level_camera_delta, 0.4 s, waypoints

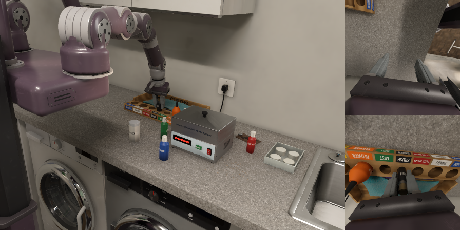R -39 513 1298, 7 97 22, -95 0 30, 24. L -414 324 1301, 0 100 0, -58 0 -81, 70. Base. Camera 579, 2 40 92, 100 -5 0

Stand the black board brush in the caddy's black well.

R501509500500500500497 L500500500 B500500500
